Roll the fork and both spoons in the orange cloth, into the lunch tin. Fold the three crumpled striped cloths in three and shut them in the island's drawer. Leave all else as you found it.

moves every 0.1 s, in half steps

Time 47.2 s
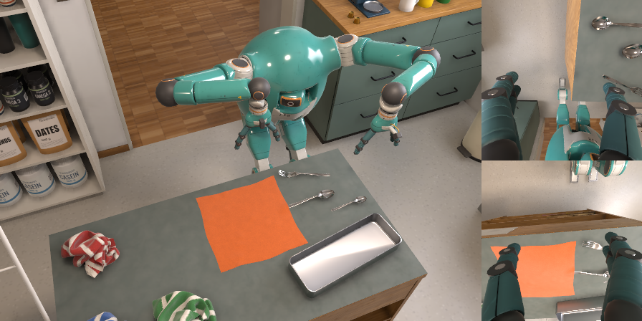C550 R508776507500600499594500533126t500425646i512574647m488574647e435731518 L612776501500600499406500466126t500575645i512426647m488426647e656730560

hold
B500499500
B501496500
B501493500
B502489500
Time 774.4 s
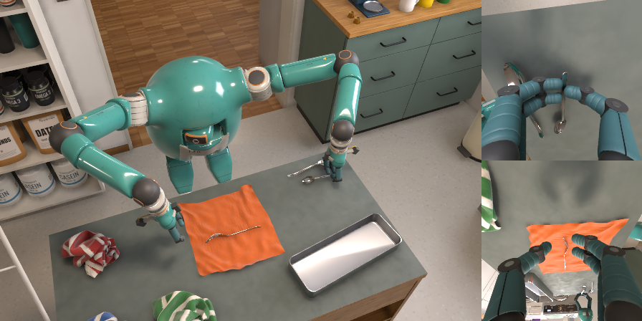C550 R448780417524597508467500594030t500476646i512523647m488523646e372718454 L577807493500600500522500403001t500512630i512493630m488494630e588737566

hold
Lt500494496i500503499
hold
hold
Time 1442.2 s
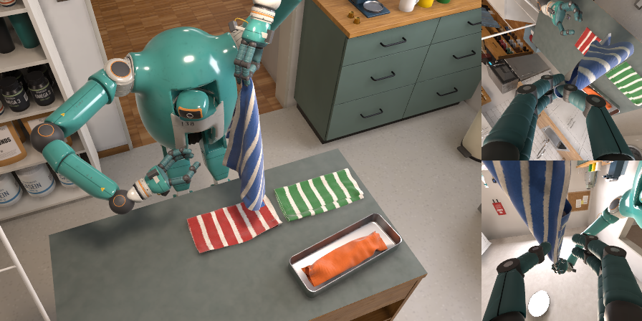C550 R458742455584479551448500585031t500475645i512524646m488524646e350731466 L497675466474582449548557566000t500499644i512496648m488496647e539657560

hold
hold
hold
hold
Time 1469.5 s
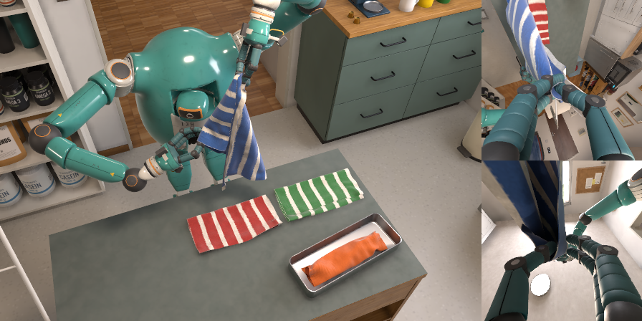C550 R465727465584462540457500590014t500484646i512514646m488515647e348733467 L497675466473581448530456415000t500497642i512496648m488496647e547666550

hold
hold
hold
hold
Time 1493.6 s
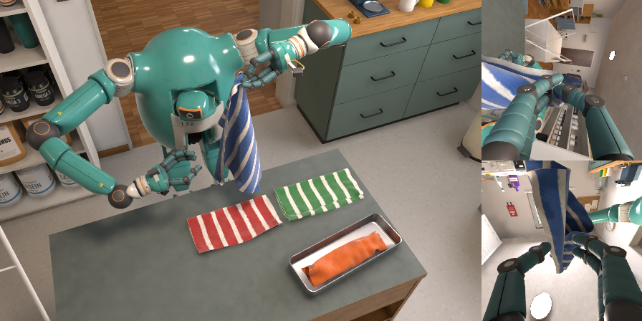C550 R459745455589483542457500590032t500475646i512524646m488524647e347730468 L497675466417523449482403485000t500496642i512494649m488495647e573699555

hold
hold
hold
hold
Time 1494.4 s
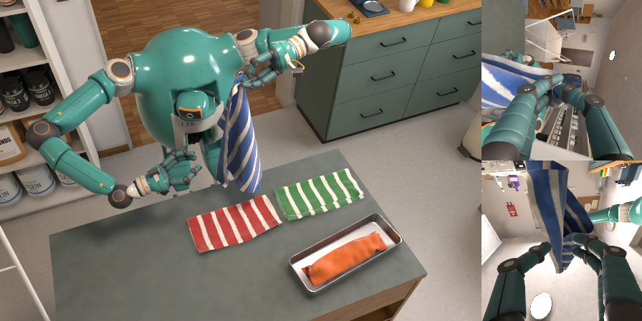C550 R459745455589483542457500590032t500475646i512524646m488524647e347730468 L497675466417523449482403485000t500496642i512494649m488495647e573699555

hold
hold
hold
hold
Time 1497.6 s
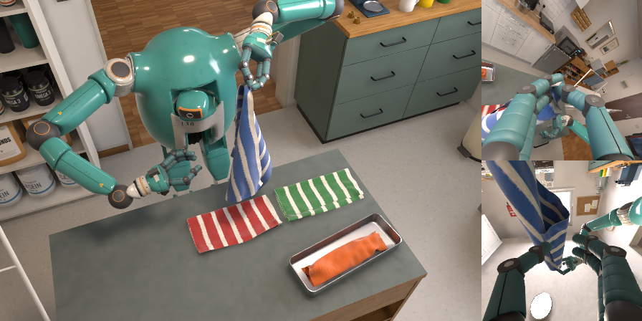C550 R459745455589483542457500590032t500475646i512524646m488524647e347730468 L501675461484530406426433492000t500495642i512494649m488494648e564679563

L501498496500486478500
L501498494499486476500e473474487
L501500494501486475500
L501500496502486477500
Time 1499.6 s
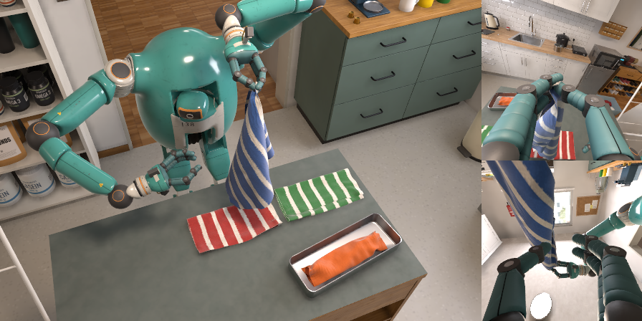C550 R459745455589483542457500590032t500475646i512524646m488524647e346730468 L502674457530527409408482464000t500496642i512494649m488494648e547665552

hold
L502500500
hold
hold
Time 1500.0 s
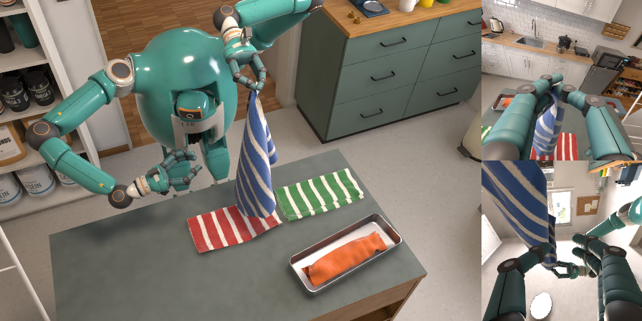C550 R459745455589483542457500590032t500475646i512524646m488524647e346730468 L503674457532526409409483463000t500496642i512494649m488494648e546665551

hold
hold
hold
hold
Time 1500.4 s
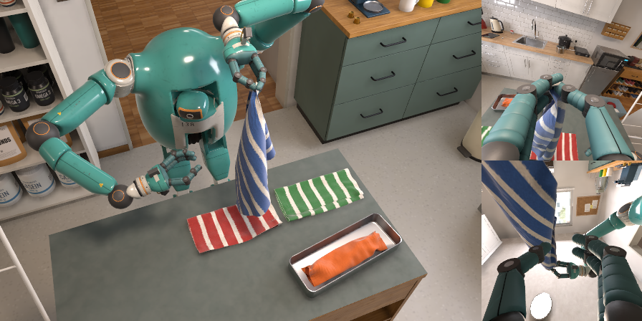C550 R459745455589483542457500590032t500475646i512524646m488524647e346730468 L503674457532526409409483463000t500495642i512494649m488494648e546665551

hold
hold
hold
hold
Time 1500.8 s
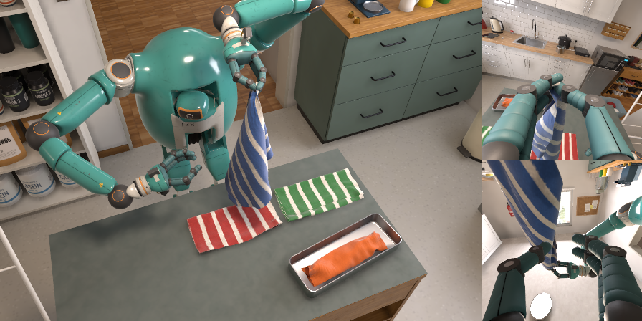C550 R459745455589483542457500590032t500475646i512524646m488524647e346730468 L503674457532526409409483463000t500495642i512494649m488494648e546665551

hold
hold
hold
hold
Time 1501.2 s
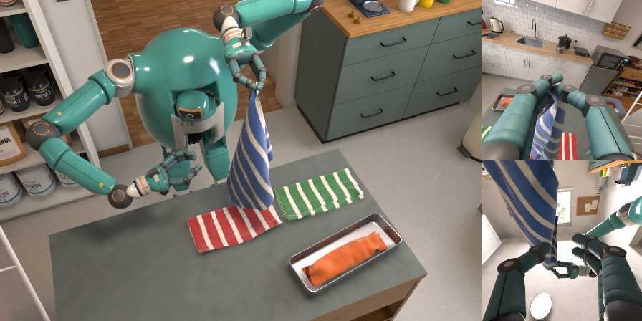C550 R459745455589483542457500590032t500475646i512524646m488524647e346730468 L503674457532526409409483463000t500495642i512494649m488494648e546665551

hold
hold
hold
hold
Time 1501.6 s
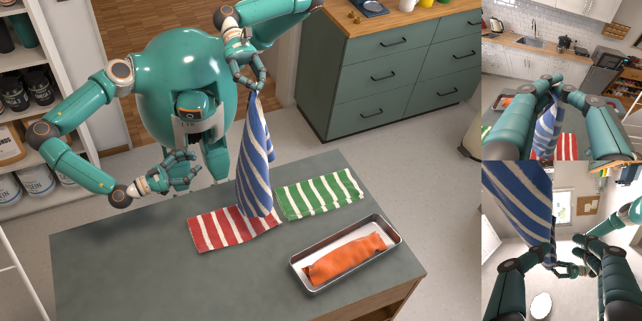C550 R459745455589483542457500590032t500475646i512524646m488524647e346730468 L503674457532526409409483463000t500495642i512494649m488494648e546665551

hold
hold
hold
hold
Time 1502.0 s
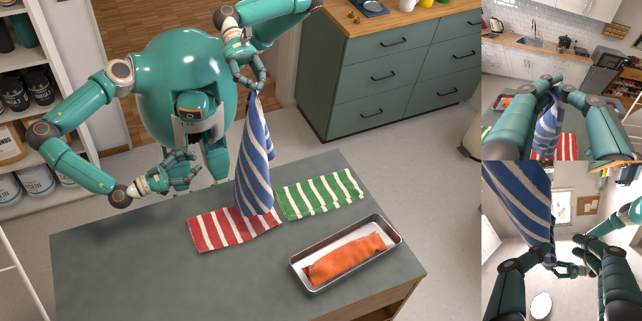C550 R459745455589483542457500590032t500475646i512524646m488524647e346730468 L503674457532526409409483463000t500495642i512494649m488494648e546665551

hold
hold
hold
hold
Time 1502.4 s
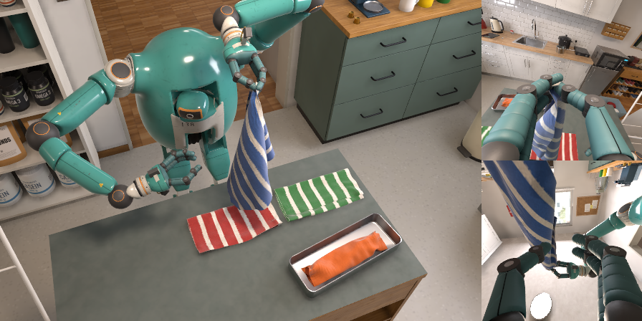C550 R459745455589483542457500590032t500475646i512524646m488524647e346730468 L503674457532526409409483463000t500495642i512494649m488494648e546665551

hold
hold
hold
hold
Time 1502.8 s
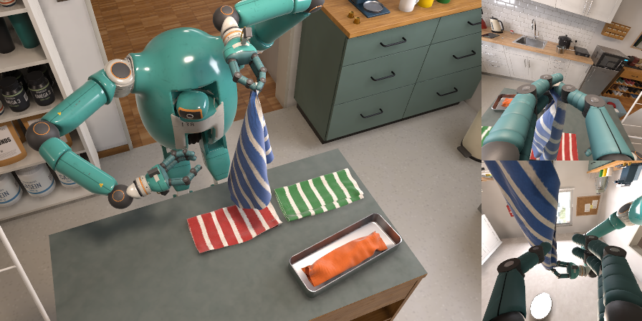C550 R459745455589483542457500590032t500475646i512524646m488524647e346730468 L503674457532526409409483463000t500495642i512494649m488494648e546665551

hold
hold
hold
hold
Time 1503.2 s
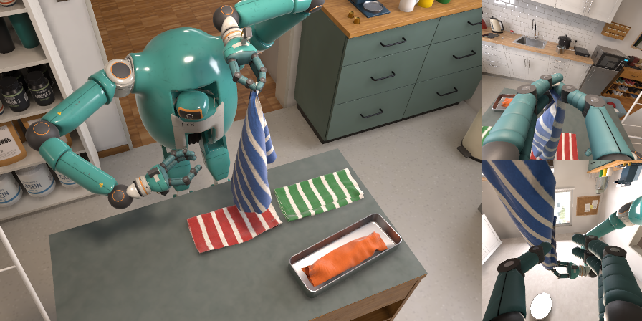C550 R459745455589483542457500590032t500475646i512524646m488524647e346730468 L503674457532526409409483463000t500495642i512494649m488494648e546665551

hold
hold
hold
hold
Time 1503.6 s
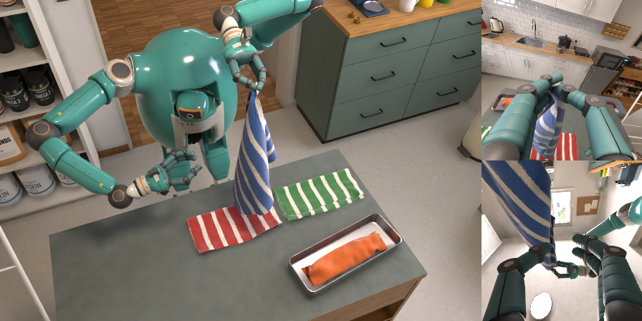C550 R459745455589483542457500590032t500475646i512524646m488524647e346730468 L503674457532526409409483463000t500495642i512494649m488494648e546665551

hold
hold
hold
hold
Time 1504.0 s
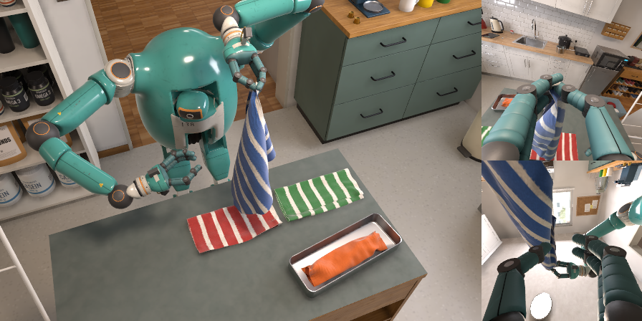C550 R459745455589483542457500590032t500475646i512524646m488524647e346730468 L503674457532526409409483463000t500495642i512494649m488494648e546665551

hold
hold
hold
hold
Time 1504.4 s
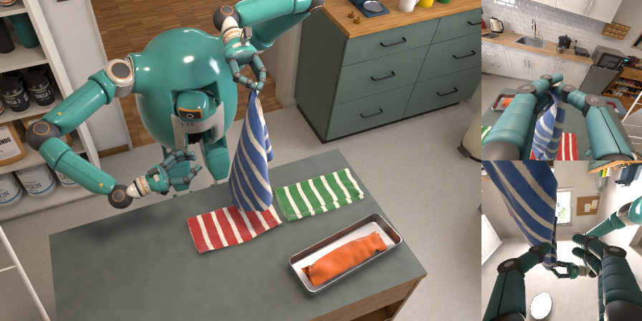C550 R459745455589483542457500590032t500475646i512524646m488524647e346730468 L503674457532526409409483463000t500495642i512494649m488494648e546665551

hold
hold
hold
hold
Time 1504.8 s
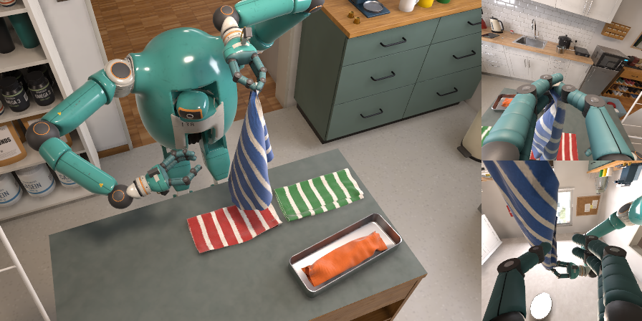C550 R459745455589483542457500590032t500475646i512524646m488524647e346730468 L503674457532526409409483463000t500496642i512494649m488494648e546665551

hold
hold
hold
hold
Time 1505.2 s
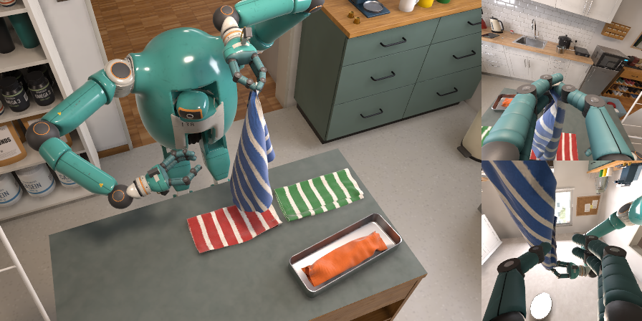C550 R459745455589483542457500590032t500475646i512524646m488524647e346730468 L503674457532526409409483463000t500496642i512494649m488494648e546665551

hold
hold
hold
hold
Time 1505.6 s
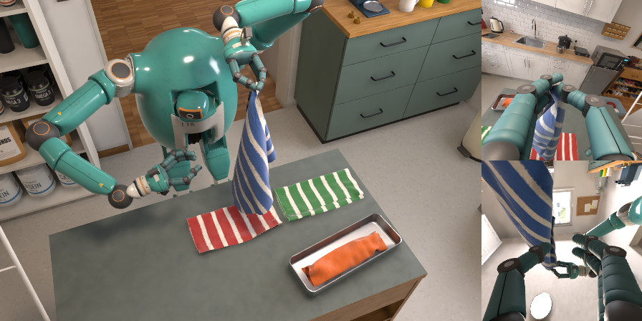C550 R459745455589483542457500590032t500475646i512524646m488524647e346730468 L503674457532526409409483463000t500496642i512494649m488494648e546665551

hold
hold
hold
hold
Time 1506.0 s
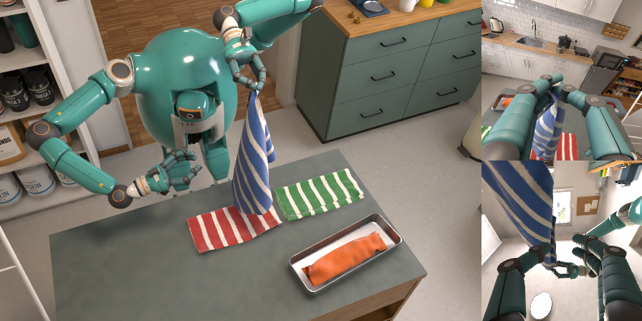C550 R459745455589483542457500590032t500475646i512524646m488524647e346730468 L503674457532526409409483463000t500496642i512494649m488494648e546665551

hold
hold
hold
hold
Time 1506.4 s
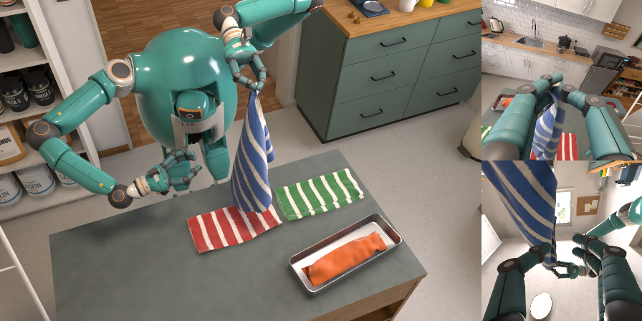C550 R459745455589483542457500590032t500475646i512524646m488524647e346730468 L503674457532526409409483463000t500496642i512494649m488494648e546665551

hold
hold
hold
hold
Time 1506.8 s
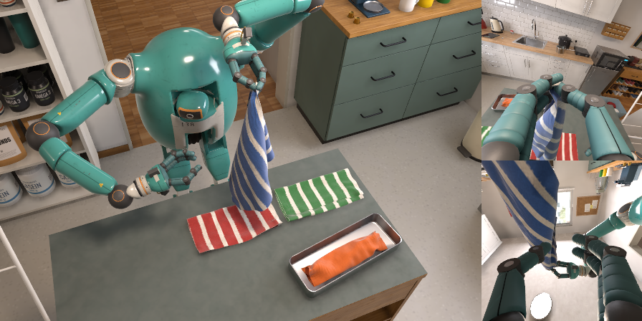C550 R459745455589483542457500590032t500475646i512524646m488524647e346730468 L503674457532526409409483463000t500496642i512494649m488494648e546665551

hold
hold
hold
hold
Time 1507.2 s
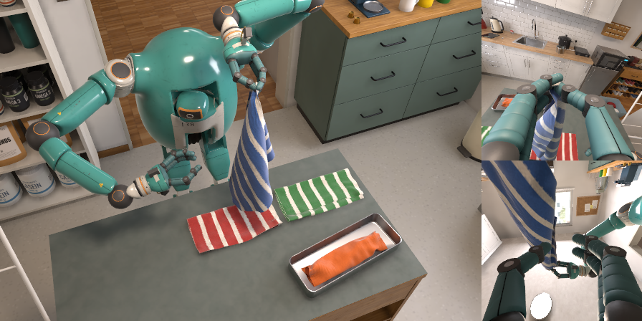C550 R459745455589483542457500590032t500475646i512524646m488524647e346730468 L503674457532526409409483463000t500496642i512494649m488494648e546665551

hold
hold
hold
hold
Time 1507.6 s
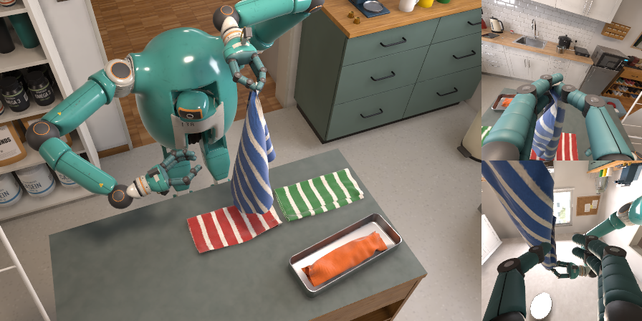C550 R459745455589483542457500590032t500475646i512524646m488524647e346730468 L503674457532526409409483463000t500496642i512494649m488494648e546665551

hold
hold
hold
hold
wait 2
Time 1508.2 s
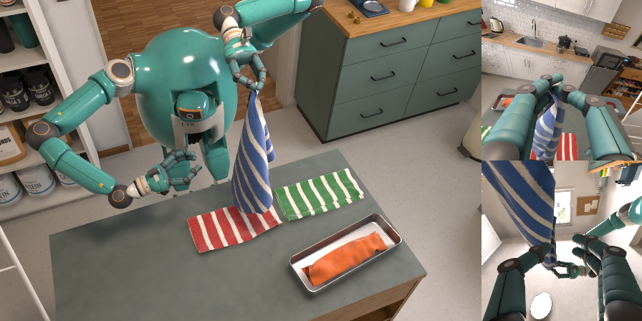C550 R459745455589483542457500590032t500475646i512524646m488524647e346730468 L503674457532526409409483463000t500496642i512494649m488494648e546665551

hold
hold
hold
hold
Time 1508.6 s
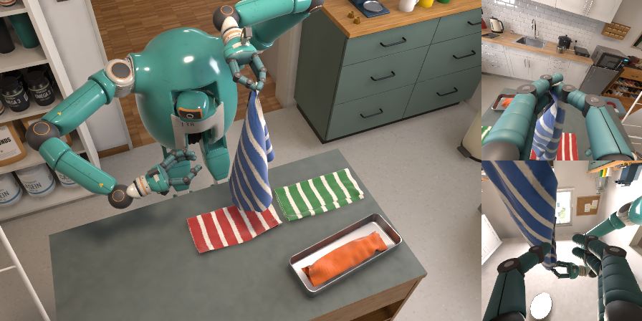C550 R459745455589483542457500590032t500475646i512524646m488524647e346730468 L503674457532526409409483463000t500496642i512494649m488494648e546665551

hold
hold
hold
hold
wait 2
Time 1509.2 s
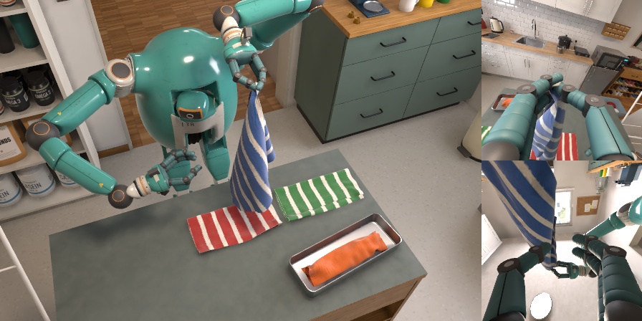C550 R459745455589483542457500590032t500475646i512524646m488524647e346730468 L503674457532526409409483463000t500496642i512494649m488494648e546665551

hold
hold
hold
hold
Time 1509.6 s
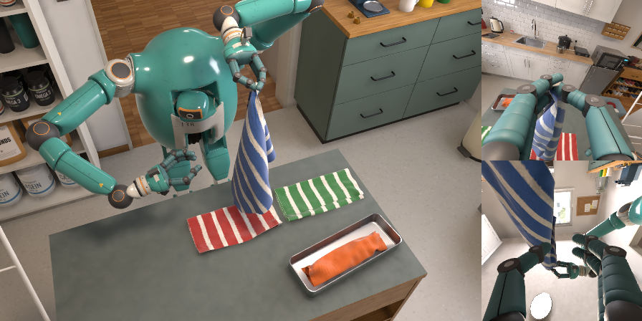C550 R459745455589483542457500590032t500475646i512524646m488524647e346730468 L503674457532526409409483463000t500496642i512494649m488494648e546665551

hold
hold
hold
hold
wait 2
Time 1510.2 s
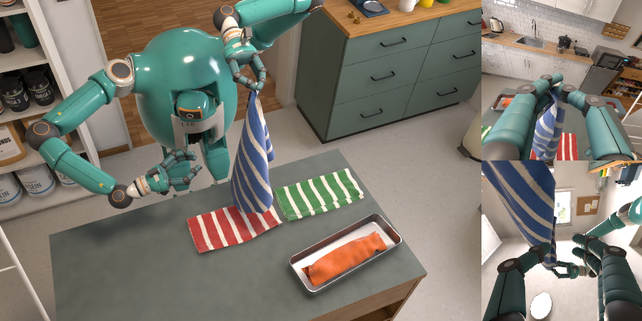C550 R459745455589483542457500590032t500475646i512524646m488524647e346730468 L503674457532526409409483463000t500496642i512494649m488494648e546665551

hold
hold
hold
hold
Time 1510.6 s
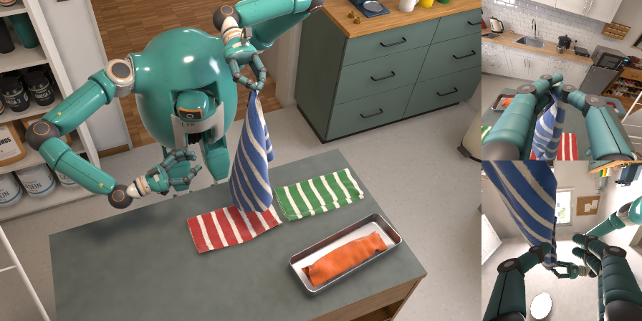C550 R459745455589483542457500590032t500475646i512524646m488524647e346730468 L503674457532526409409483463000t500496642i512494649m488494648e546665551

hold
hold
hold
hold
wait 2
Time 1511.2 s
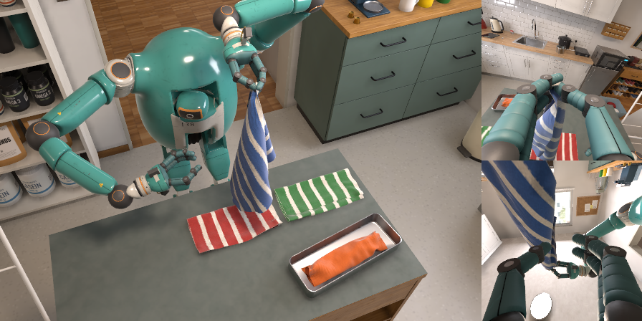C550 R459745455589483542457500590032t500475646i512524646m488524647e346730468 L503674457532526409409483463000t500496642i512494649m488494648e546665551

hold
hold
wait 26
R507498503500506500500 L502500491500496498500
R515496503498512502500 L507500484500494498500e486494491
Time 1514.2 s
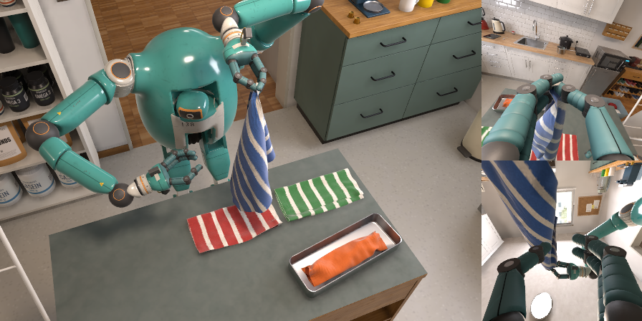C550 R460745455590483539460500592032t500475646i512524646m488524647e346730468 L503674455534526410409483461000t500495642i512494649m488494648e546665551

R517496503499516504500 L508500480502492500500e488494492
R517496505499516504500 L507498482500492500500
R519500504501516504500 L508504480500492500500
R519494502498516502500 L507498482500492498500
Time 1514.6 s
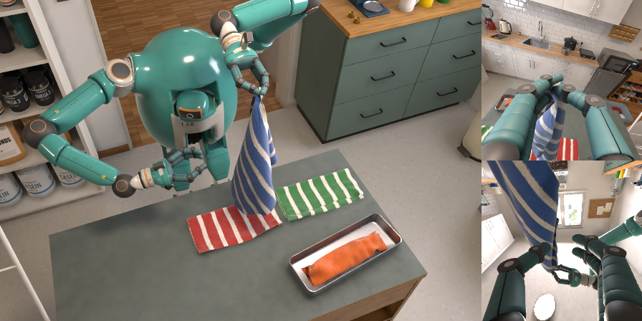C550 R465744456595486527473500596032t500475646i512524646m488524647e344730470 L505674451540526412412484455000t500495642i512494649m488494648e542664547

R519496502499514504500 L507500482500492498500
R519496504499514504500 L507500484500492500500
R521494502498516502500 L507500484500492500500
R523496502500516502500 L509500484500492500500
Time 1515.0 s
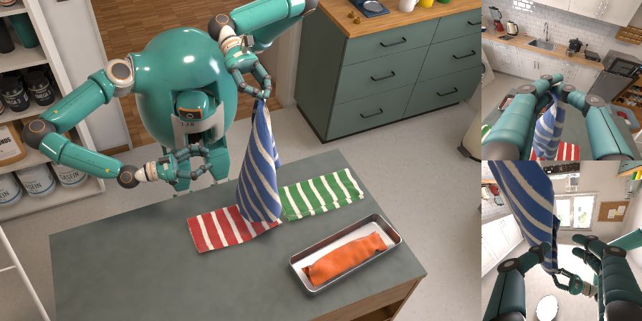C550 R469743456598489517482500598032t500475646i512524646m488524647e343731470 L507674448544526414414484451000t500495642i512494649m488494648e540664545

R523496502501514504500 L509500484500494500500
R523496502501514504500 L508500486500494500500
R525496501500516502500 L508500486500494498500
R524498499500516502500 L508500486498494498500
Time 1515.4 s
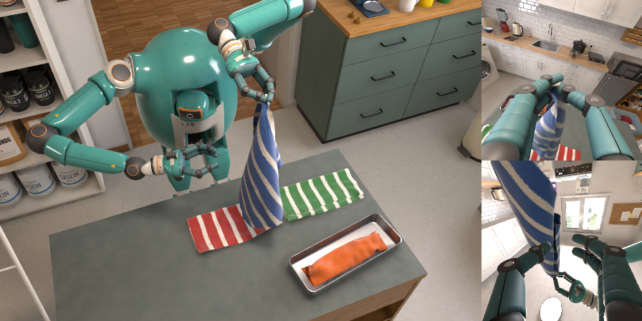C550 R474742456599491506494500600032t500475646i512524646m488524647e344735470 L509674445548526416417484447000t500495642i512494649m488494648e538664542

R524496497498514502500 L508500486498494500500
R526494497498514502500 L508498486500494500500
R528496499500514502500 L508500488500494500500
R526496499500514502500 L508500488500494500500
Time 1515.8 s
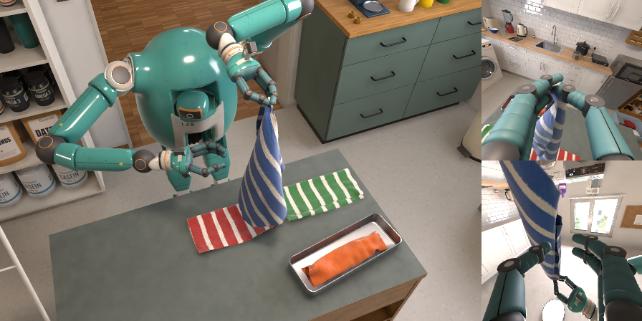C550 R480741456600492496504500600032t500475646i512524646m488524647e347747469 L511674442552526419419484443000t500495642i512494649m488494648e536664540

R526496495500516502500 L508500488500494500500
R527496493500516502500e543588510 L508500488500494500500
R527496495500516502500e549582509 L508500488500494500500
R527494495500514502500e550566507 L506498491500494500500
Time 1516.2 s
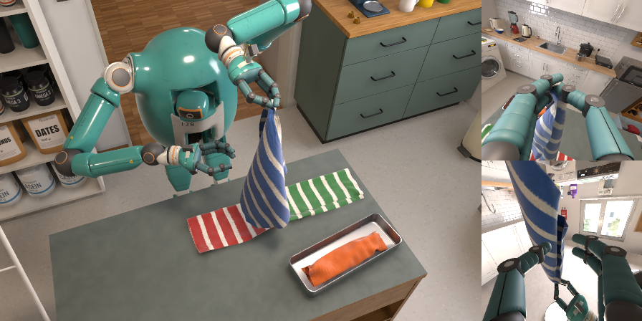C550 R486740454599494485516500599032t500475646i512524646m488524647e355764471 L512674439556526421422484440000t500495642i512494649m488494648e534665537

R517498495e534540506 L503502493
R506498499500504500500e513514504
Re500502502 L500500500
hold
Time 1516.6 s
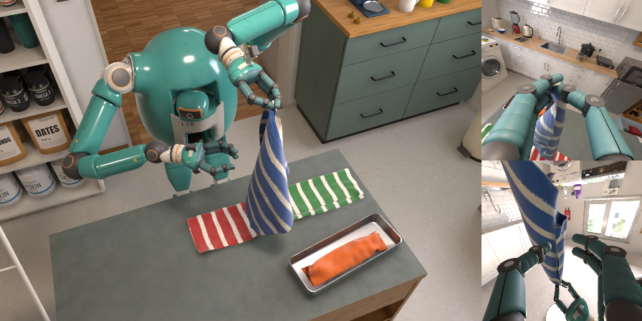C550 R487740454598494482518500598032t500475646i512524646m488524647e360769472 L513674439556526422422484439000t500495642i512494649m488494648e533665537

hold
hold
hold
hold
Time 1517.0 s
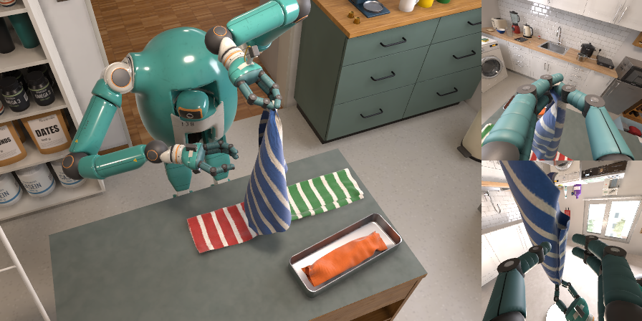C550 R488740454598494482518500598032t500475646i512524646m488524647e360769472 L513674439556526422422484439000t500495642i512494649m488494648e534665537

hold
hold
hold
hold
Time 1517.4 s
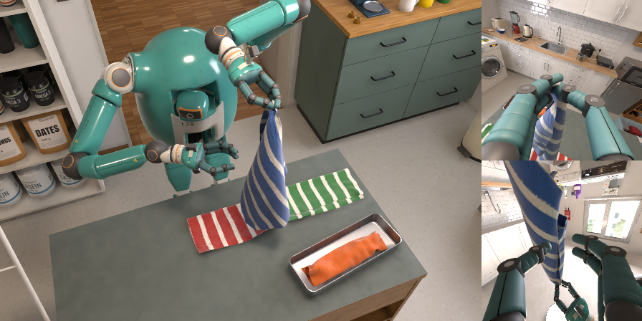C550 R488740454598494482518500598032t500475646i512524646m488524647e360769472 L513674439556526421422484439000t500495642i512494649m488494648e534665537

hold
hold
hold
hold
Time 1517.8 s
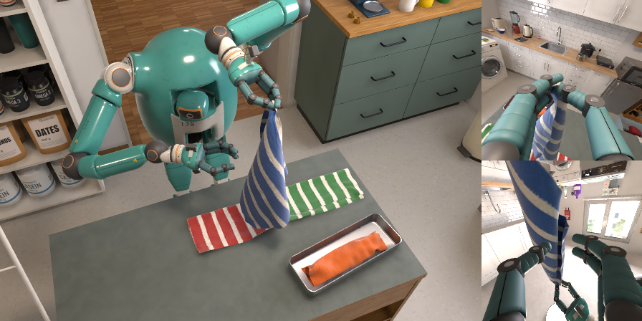C550 R488740454598494482518500598032t500475646i512524646m488524647e360769471 L513674439556526421422484439000t500495642i512494649m488494648e534665537

hold
hold
hold
hold
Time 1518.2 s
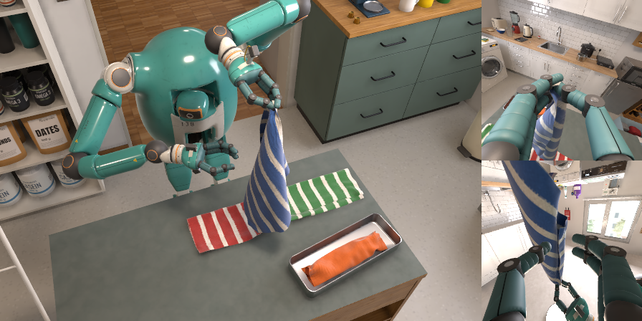C550 R487740454598494482518500598032t500475646i512524646m488524647e360769471 L513674439556526421422484439000t500495642i512494649m488494648e534665537

hold
hold
hold
hold
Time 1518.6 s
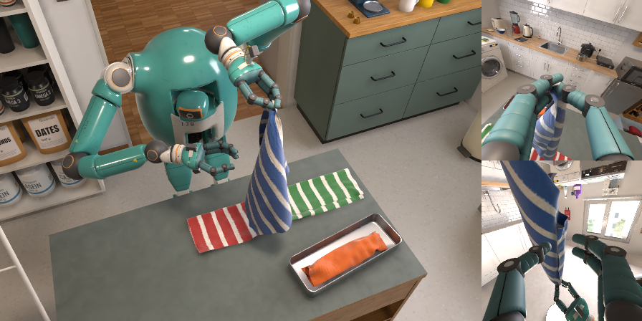C550 R487740454598494482518500598032t500475646i512524646m488524647e360769471 L513674439556526421422484439000t500495642i512494649m488494648e534665537

hold
hold
hold
hold
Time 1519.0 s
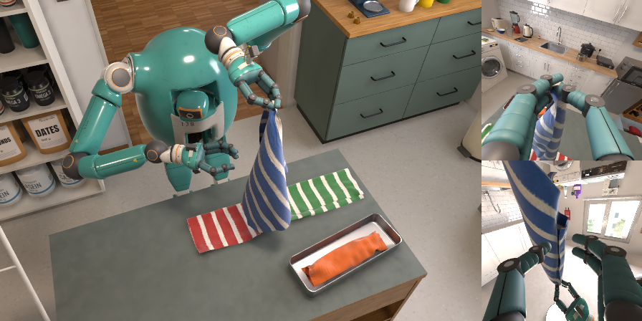C550 R487740454598494482518500598032t500475646i512524646m488524647e360769471 L513674439556526421422484439000t500495642i512495649m488494648e534665537

hold
hold
hold
hold
hold
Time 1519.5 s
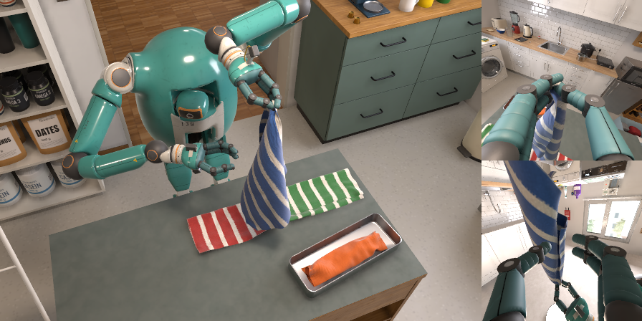C550 R487740454598494482518500598032t500475646i512524646m488524647e360769471 L513674439556526422422484439000t500495642i512494649m488494648e534665537

hold
hold
hold
hold
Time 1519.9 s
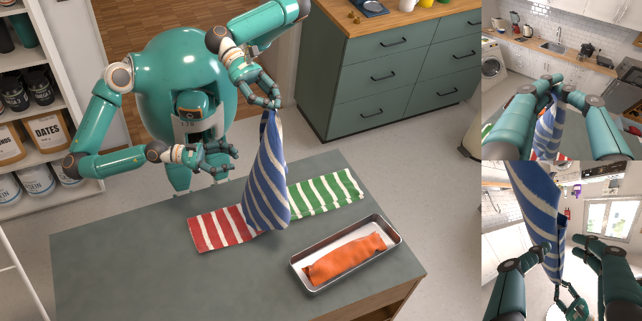C550 R488740454598494482518500598032t500475646i512524646m488524647e360769471 L513674439556526422422484439000t500495642i512494649m488494648e533665537

hold
hold
hold
hold
